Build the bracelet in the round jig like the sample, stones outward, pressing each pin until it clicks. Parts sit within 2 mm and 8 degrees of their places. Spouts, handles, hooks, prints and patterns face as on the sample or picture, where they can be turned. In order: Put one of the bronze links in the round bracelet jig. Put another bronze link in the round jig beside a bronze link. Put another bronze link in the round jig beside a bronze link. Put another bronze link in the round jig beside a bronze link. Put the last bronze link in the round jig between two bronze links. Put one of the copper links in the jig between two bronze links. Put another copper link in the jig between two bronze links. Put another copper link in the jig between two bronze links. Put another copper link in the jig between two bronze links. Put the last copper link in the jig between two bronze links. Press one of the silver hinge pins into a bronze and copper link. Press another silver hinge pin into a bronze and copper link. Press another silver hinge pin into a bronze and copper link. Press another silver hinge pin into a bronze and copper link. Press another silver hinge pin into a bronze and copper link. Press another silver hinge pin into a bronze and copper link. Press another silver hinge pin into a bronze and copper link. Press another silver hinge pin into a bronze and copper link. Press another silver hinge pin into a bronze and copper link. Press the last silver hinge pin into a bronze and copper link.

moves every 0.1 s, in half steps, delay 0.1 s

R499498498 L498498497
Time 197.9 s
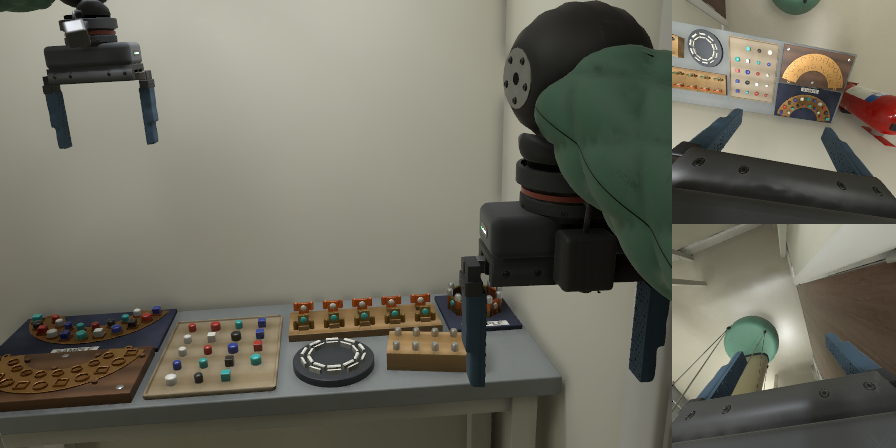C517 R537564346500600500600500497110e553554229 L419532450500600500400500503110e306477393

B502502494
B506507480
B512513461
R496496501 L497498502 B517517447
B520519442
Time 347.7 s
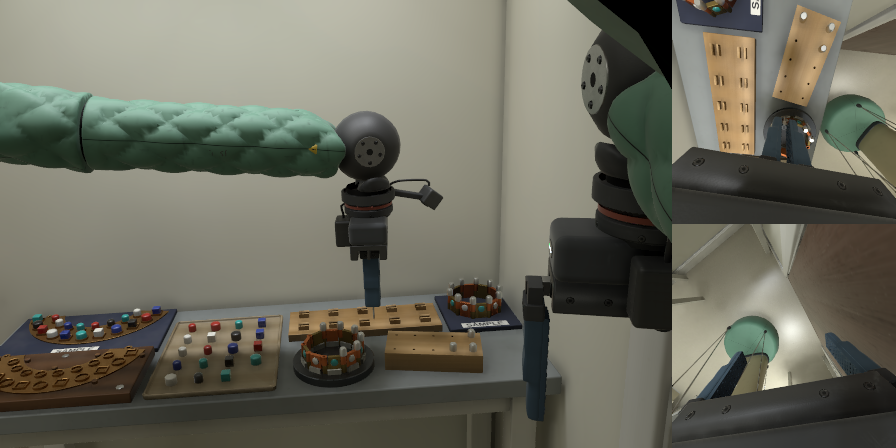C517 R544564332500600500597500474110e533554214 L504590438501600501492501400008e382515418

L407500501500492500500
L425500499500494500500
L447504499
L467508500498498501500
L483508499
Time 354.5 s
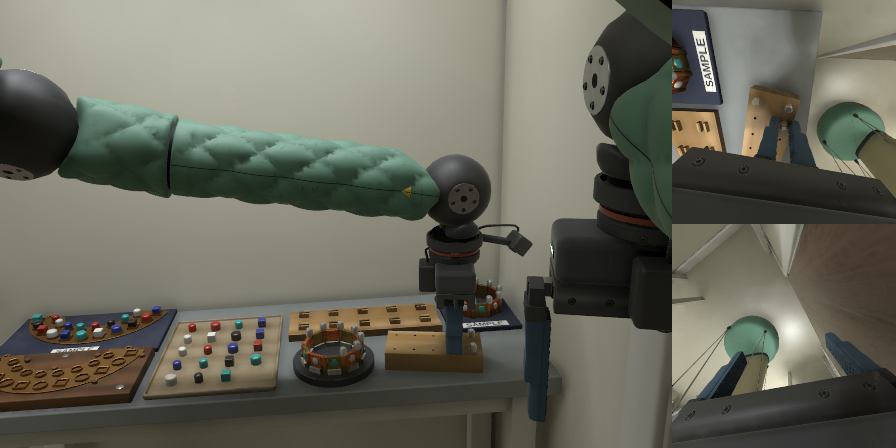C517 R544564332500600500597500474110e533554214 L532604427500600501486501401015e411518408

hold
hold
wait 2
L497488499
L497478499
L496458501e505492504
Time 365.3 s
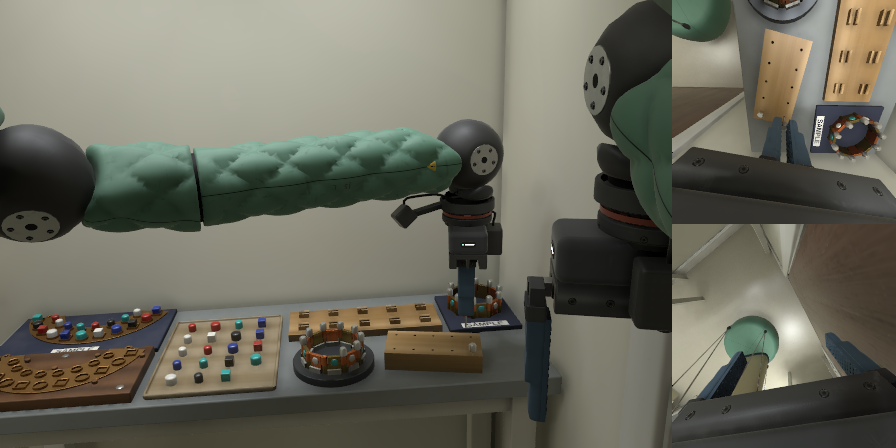C517 R544564332500600500597500474110e533554214 L537593436500600500518500598008e417532393

L390490481499518498500
L382498479497520499500
L384498480498520501500
L386498479498520501500
L386498479500520500500
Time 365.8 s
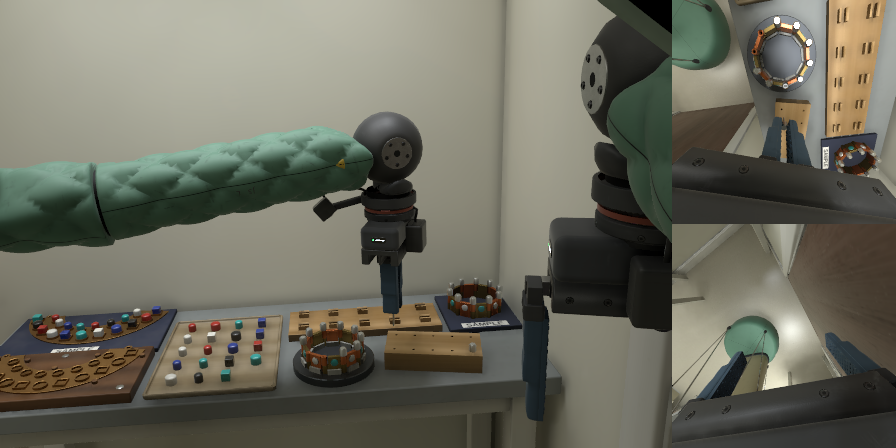C517 R544564332500600500597500474110e533554214 L510590431501600500533499594008e388539396

L397500481500518500500
L414502485498516501500
L436504489498512501500
L461508492
L481508496501502502500
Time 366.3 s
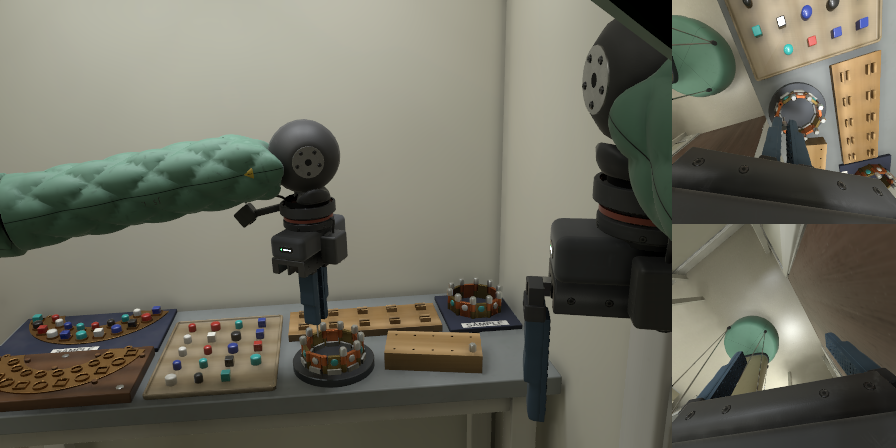C517 R544564331500600500597500474110e533554214 L486590427501600500547500588008e363541397

L492504498
L497500499500502500500
hold
hold
hold
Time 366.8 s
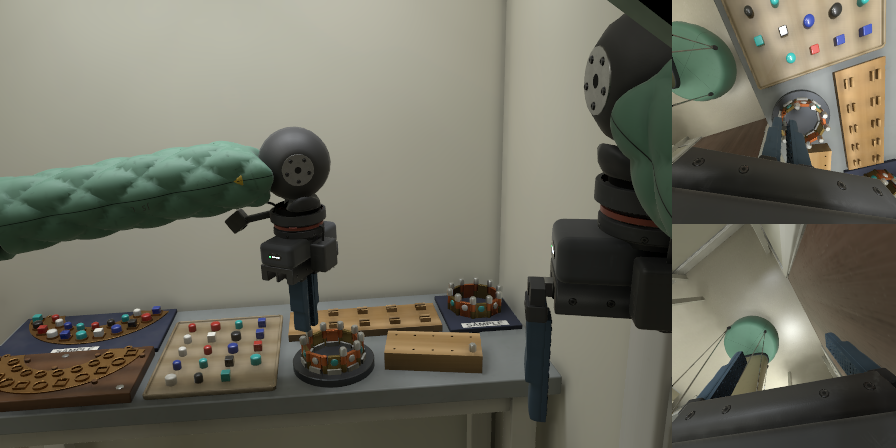C517 R544564332500600500597500474110e533554214 L484592426500600500549500587008e361541396

hold
hold
hold
hold
L499498498
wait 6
L499498498
L497500499
L497506499
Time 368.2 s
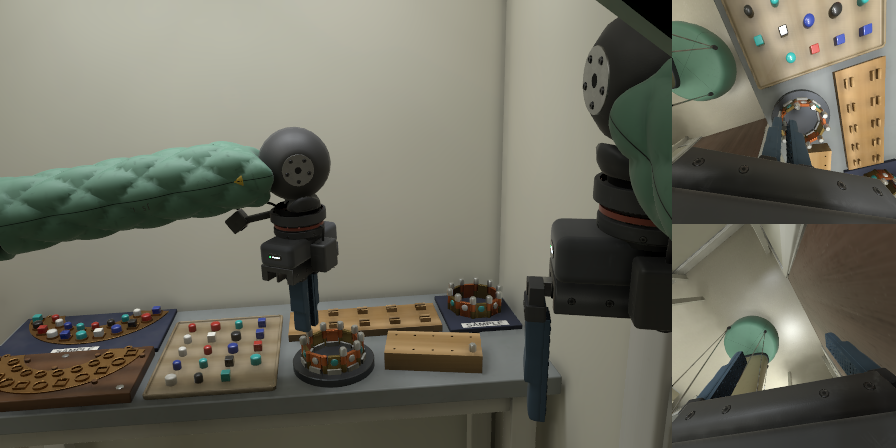C517 R544564332500600500597500474110e533554214 L484592426500600500548500587008e361541396

L496512498
L496518498
L497520499
L497520499
L499520498
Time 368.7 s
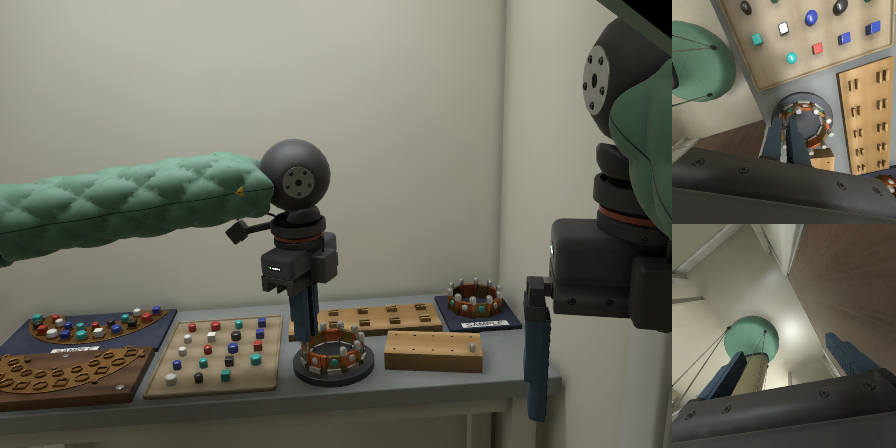C517 R544564332500600500597500474110e533554214 L483597426500600500548500587008e361542395

L499520498
L499520498
L497518499
L497518499
L497512499
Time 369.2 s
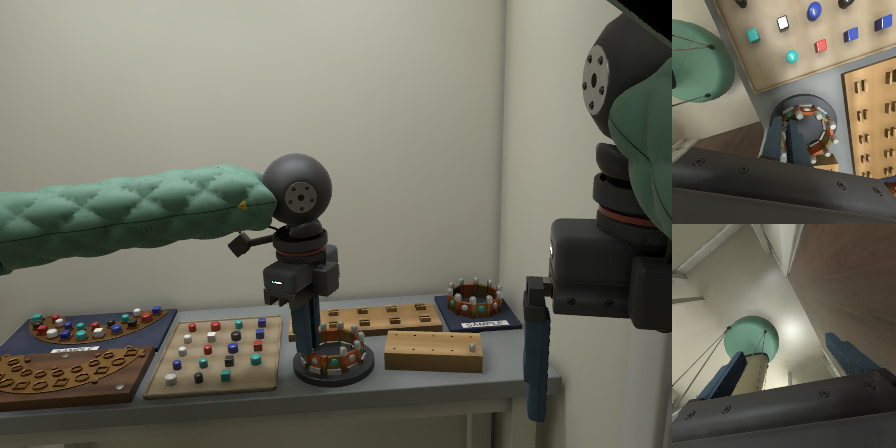C517 R544564331500600500597500474110e533554214 L484601427500600500548500587008e362543394

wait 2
L496508498
L496504498
L496502498
L498500497500500500510
L498498497500500500507
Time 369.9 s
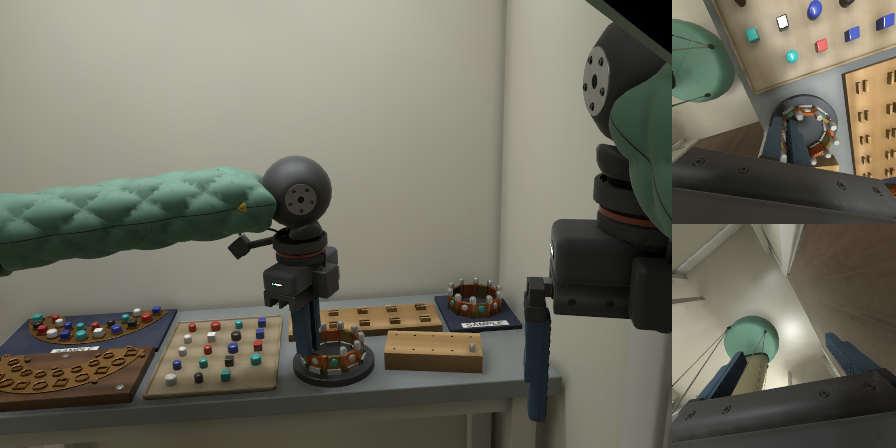C517 R544564332500600500597500474110e533554214 L484601427500600500548500587008e362544394

hold
hold
hold
hold
L497498499
hold
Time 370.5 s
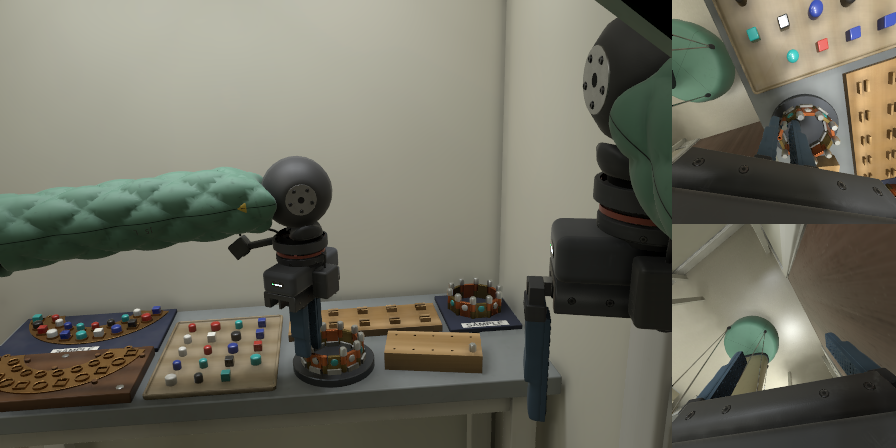C517 R544564332500600500597500474110e533554214 L484601426500600500548500587015e362544394

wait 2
L499488498
L502480499
L513474498500496500500
L532478498500492500500
L561484498500488500500
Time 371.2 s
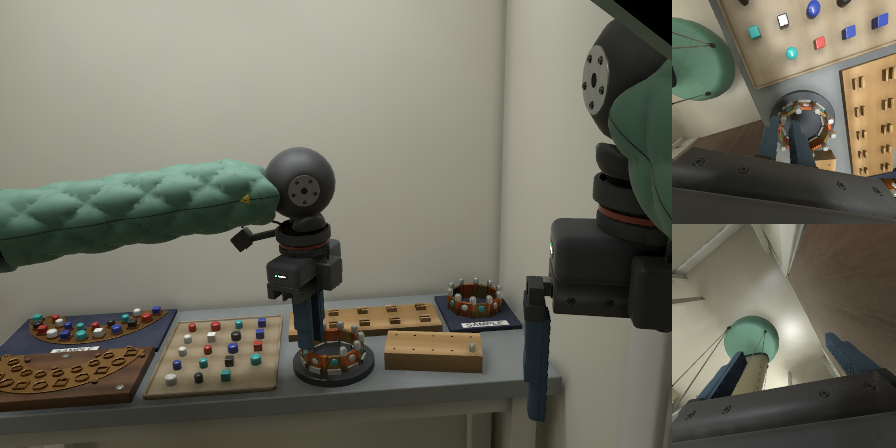C517 R544564332500600500597500474110e533554214 L486598426500600500547500588015e363543395

L583492499500486500500
L597496499502482499500
L599496498502480499500
L600496497500482500500
L599496498500482500500
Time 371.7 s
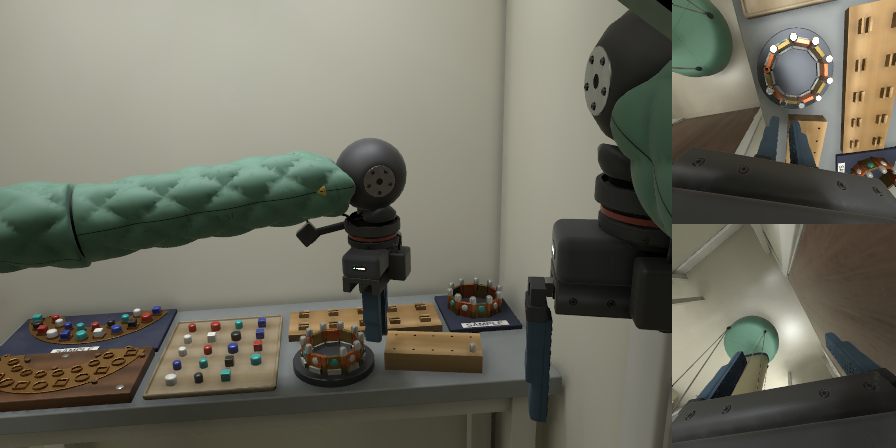C517 R544564332500600500597500474110e533554214 L512597427500600500532500595015e390542393

L599496498502482499500
L594496498502482499500
L582496497502484499500
L565498498502488499500
L540506500502492499500
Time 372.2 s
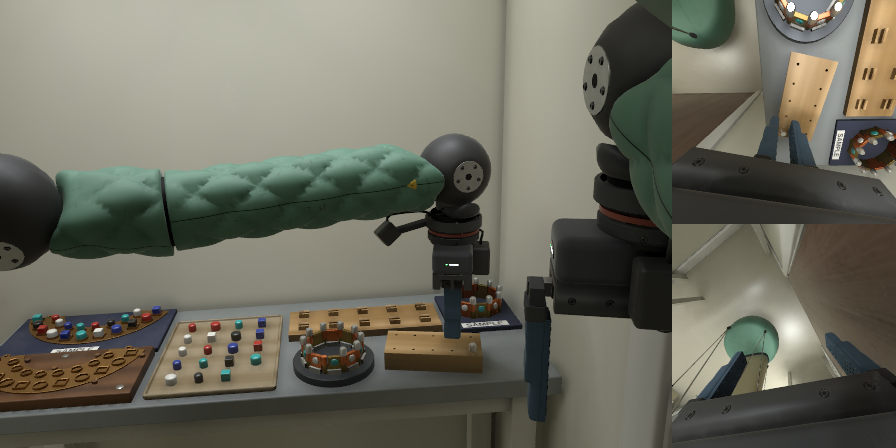C517 R544564332500600500597500474110e533554214 L533597426499600500518500598015e411538390

L523510499
L509508499501498497500
L502502499
L497500499500498500500
hold
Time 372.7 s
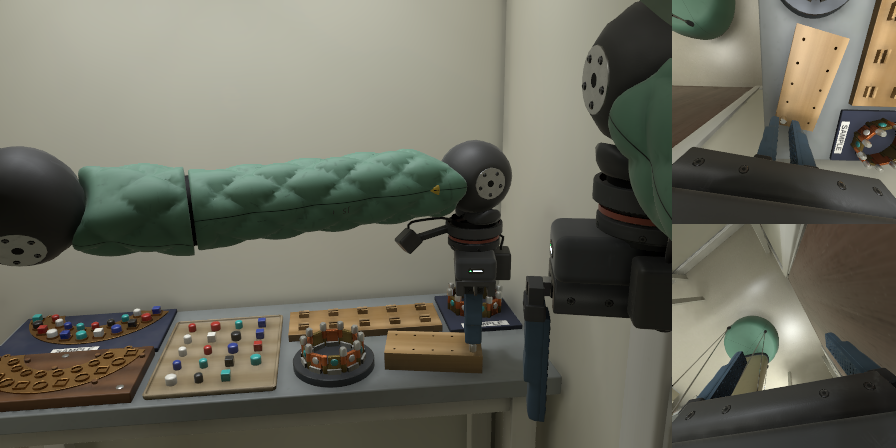C517 R544564332500600500597500474110e533554214 L538600427500600500515500599015e418536388

L499496498500500500500
hold
hold
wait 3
L494496499
hold
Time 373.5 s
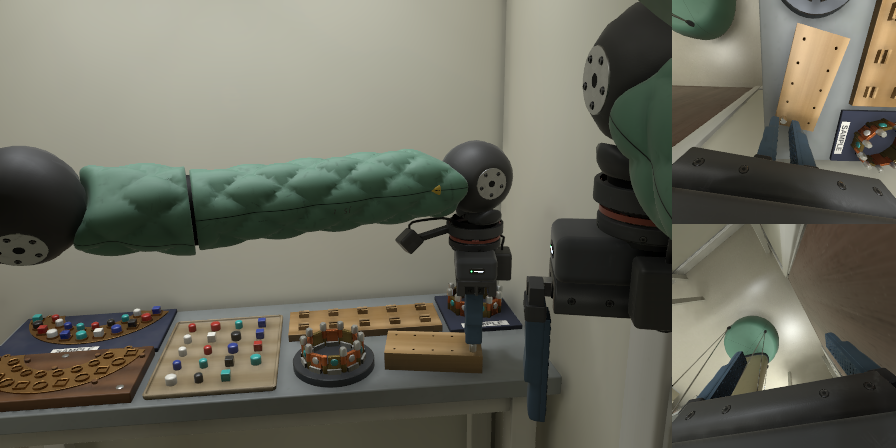C517 R544564332500600500597500474110e533554214 L539599427500600500515500599015e418536388

hold
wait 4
L498500497
L498506497
L498514497
L499516498
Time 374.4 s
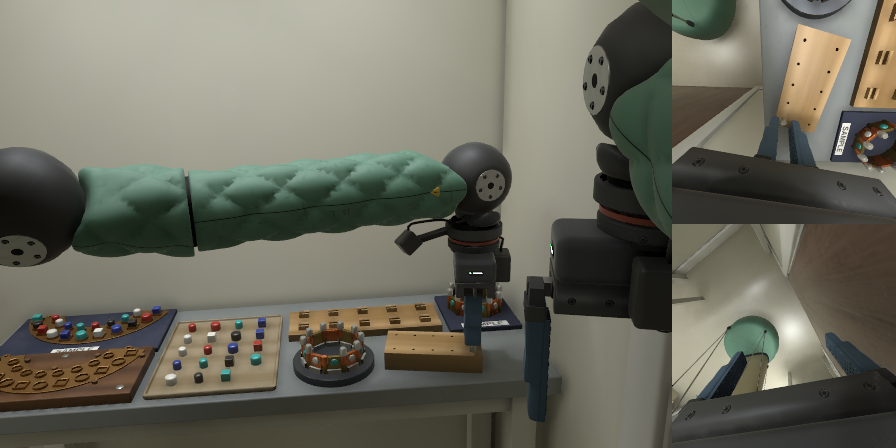C517 R544564332500600500597500474110e533554214 L538600426500600500515500599015e418536388

L499512498
L499504498
hold
hold
L497496499500500500485
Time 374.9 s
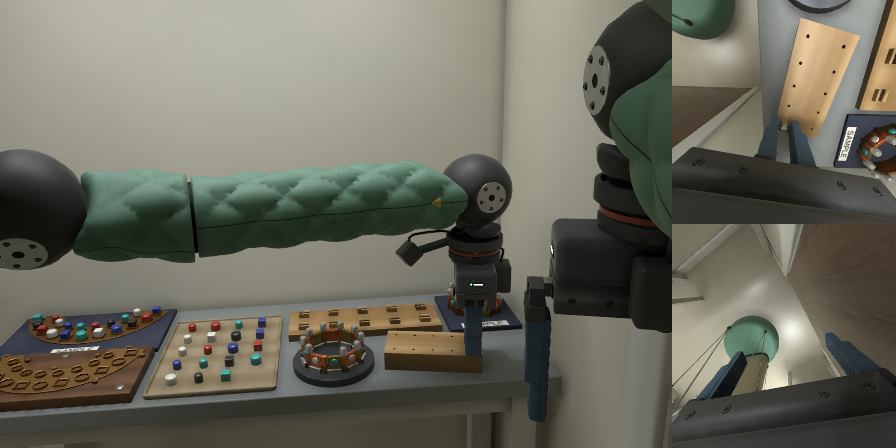C517 R544564332500600500597500474110e533554214 L538604426500600500515500599015e418537387

hold
hold
hold
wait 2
L498488497
L496478498
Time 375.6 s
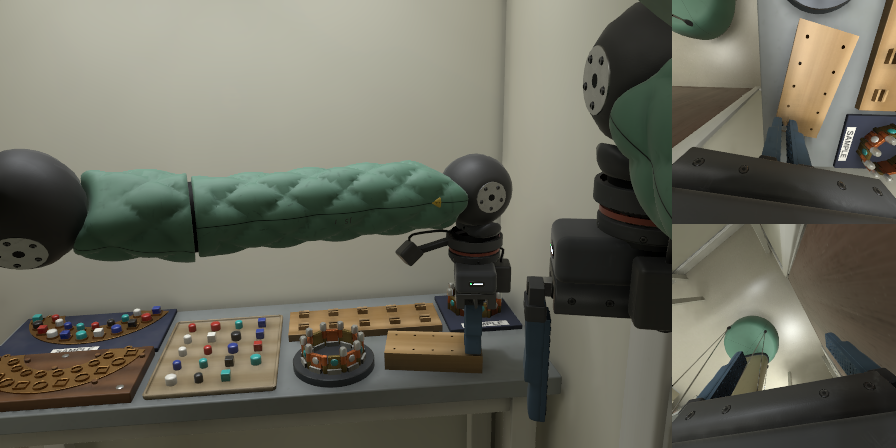C517 R544564332500600500597500474110e533554214 L538603426500600500515500599008e418537387

L494458499
L488444500
L469444496500502500500
L445456496e454514511
L419474493500502500500
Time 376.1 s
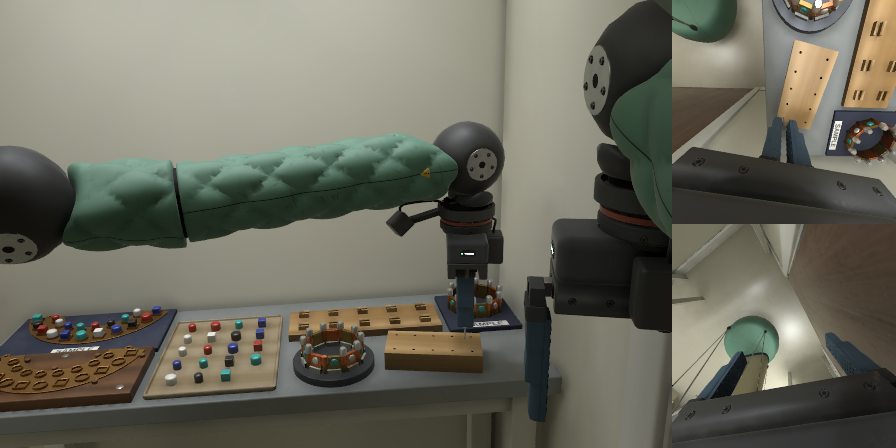C517 R544564332500600500597500474110e533554214 L534593426500600501516499599008e414536390

L400486493500504500500
L392494492
L391498490498504501500
L392500492498506501500
L397500493
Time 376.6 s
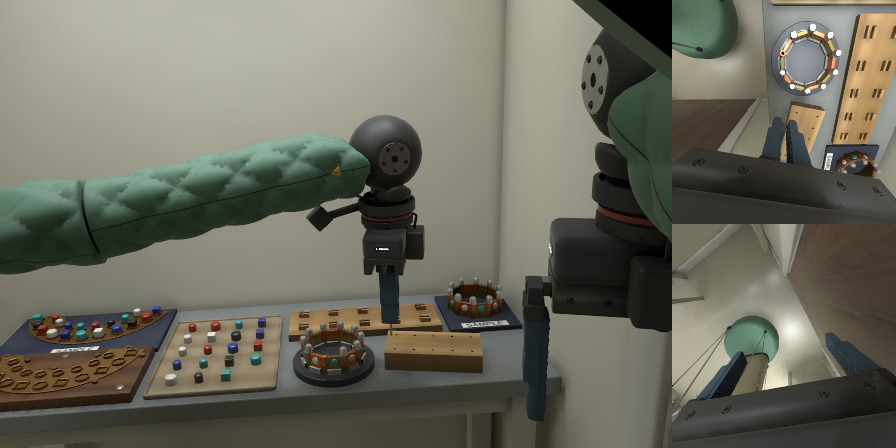C517 R544564332500600500597500474110e533554214 L509590424500600501519499598008e389544392

L409500492500504500500
L426500493
L447504496498502501500
L467508497
L486506500
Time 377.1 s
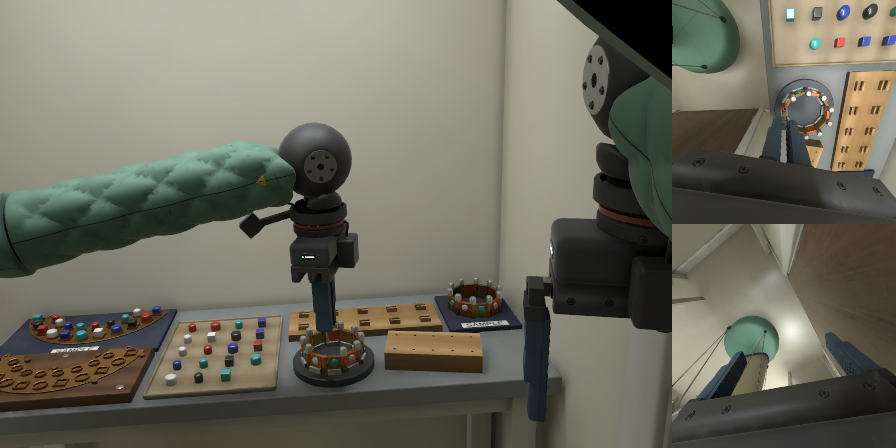C517 R544564331500600500597500474110e533554214 L490591423500600500522500598008e369547391

L494504499
hold
hold
hold
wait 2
L499498498
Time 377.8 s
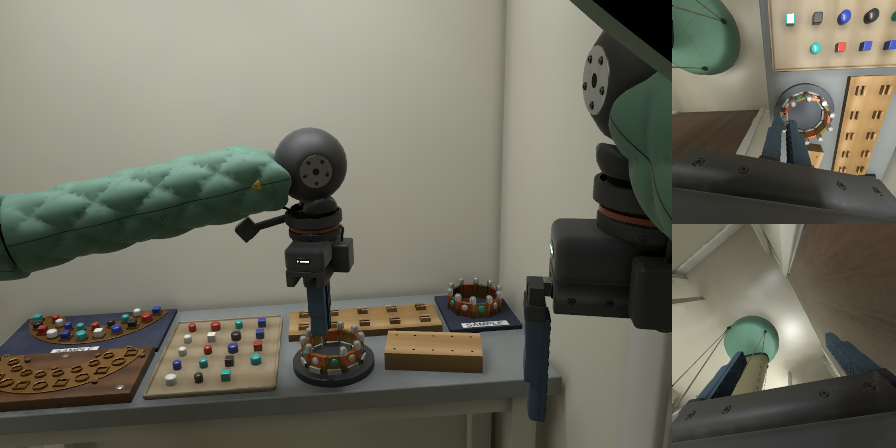C517 R544564332500600500597500474110e533554214 L489592423500600500522500598008e367547391

L499500498
L499506498
L499512498
L499518498
L499520498
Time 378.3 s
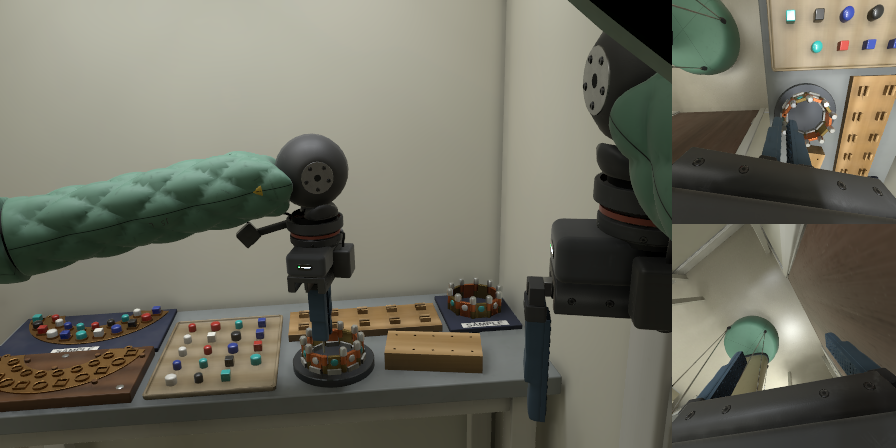C517 R544564332500600500597500474110e533554214 L489595423500600500522500598008e367547390

L497522499
L497520499
L499520498
L499520498
L499518498
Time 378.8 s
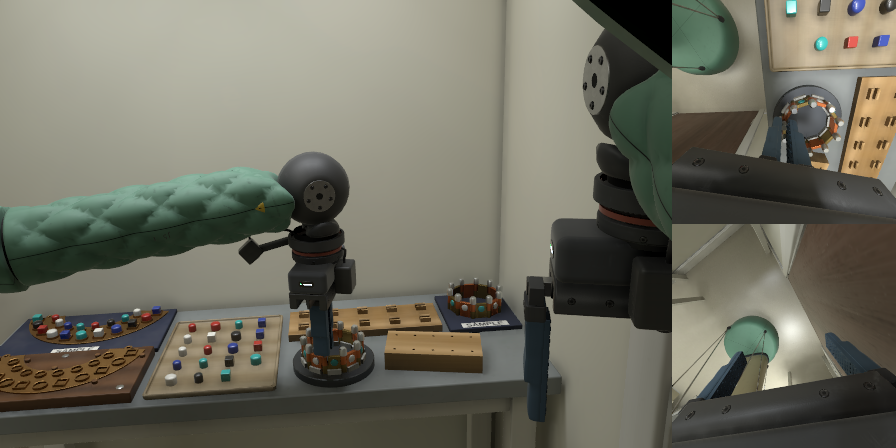C517 R544564331500600500597500474110e533554214 L489600423500600500522500598008e368548389

L497516499
L497510499
L497510499
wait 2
L497508499
L497504499
L497502499502500499500
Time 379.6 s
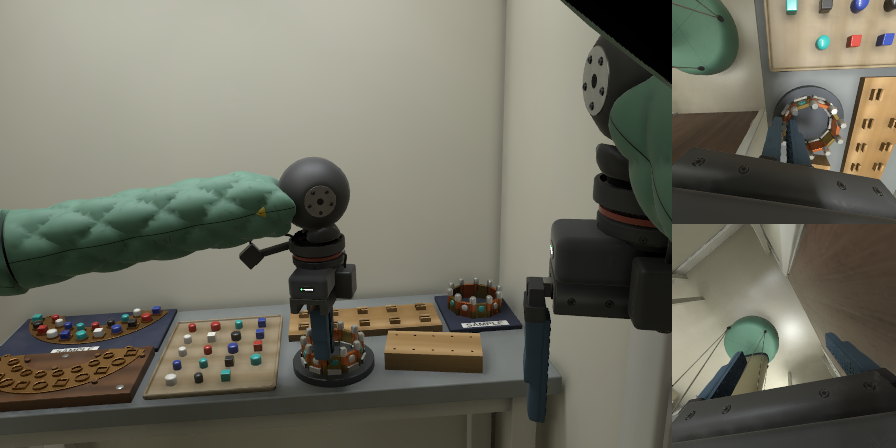C517 R544564332500600500597500474110e534554214 L489601423500600500522500598008e368549388

L497500499502500499510
L497498499502500499507
hold
hold
L498496497500500500500
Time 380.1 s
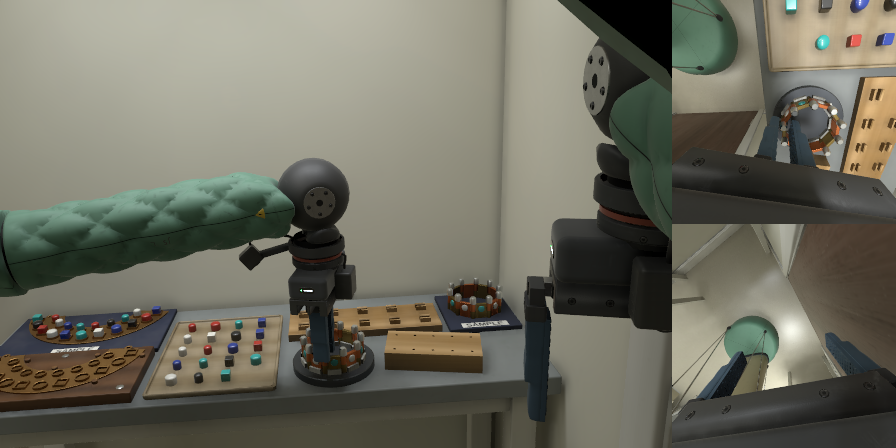C517 R544564332500600500597500474110e534554214 L489601423500600500522500598015e367549388

L498490497
L499480498
L497456499
L497434492
L498422475
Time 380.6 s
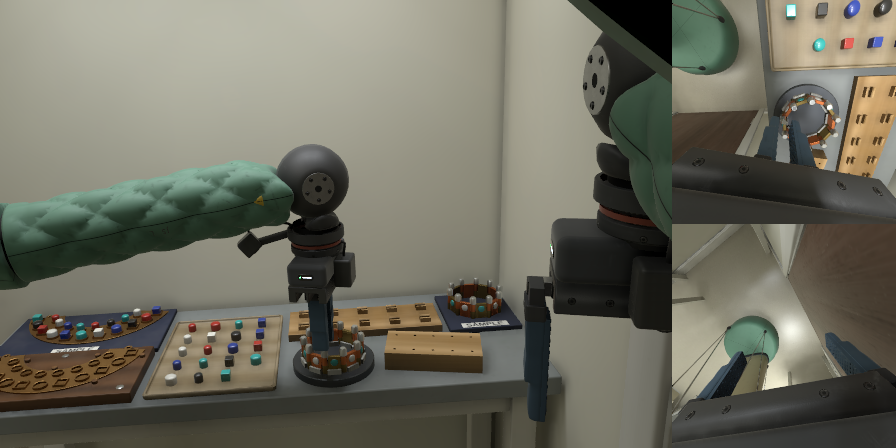C517 R544564332500600500597500474110e533554214 L489595423500600500522500598015e367548389

L499420458
L499430448
L499448448
L498468461
L499482479
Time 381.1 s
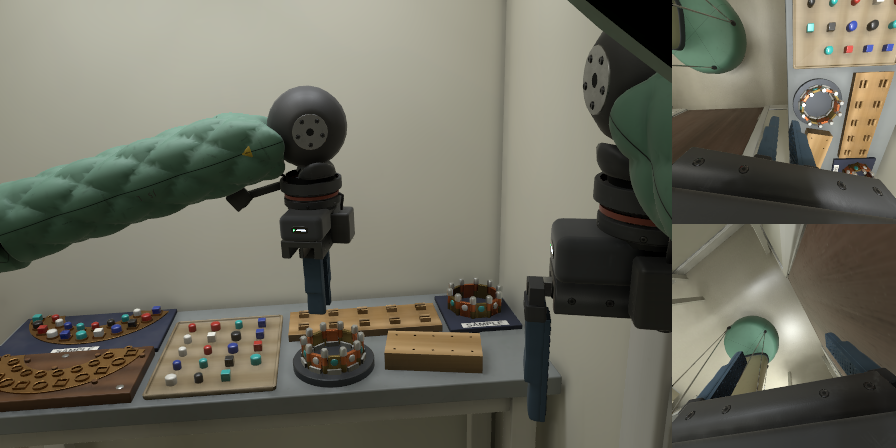C517 R544564331500600500597500474110e533554214 L489579412500600501522499598015e367547390

L499492491
hold
hold
hold
hold
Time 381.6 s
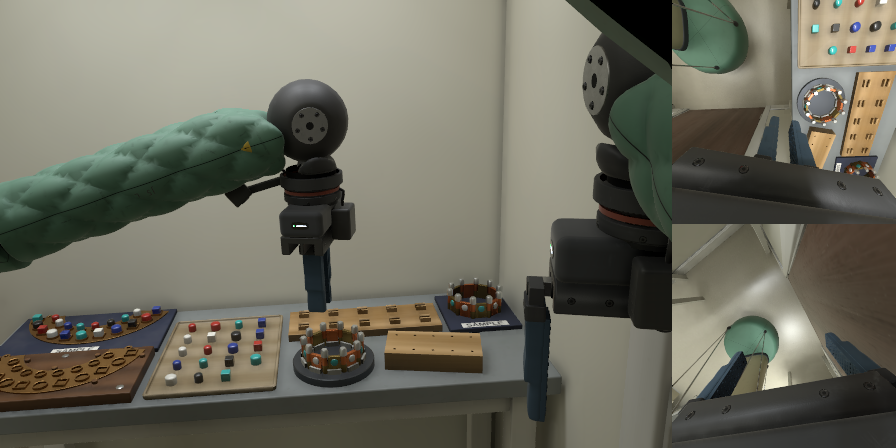C517 R544564332500600500597500474110e533554214 L490578411500600500522500598015e368548390

hold
hold
hold
hold
hold
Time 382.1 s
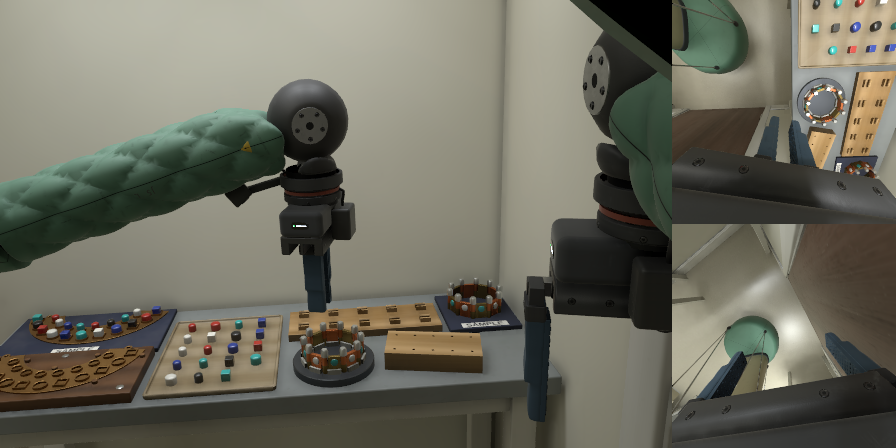C517 R544564332500600500597500474110e533554214 L490578410500600500522500598015e368548390

done
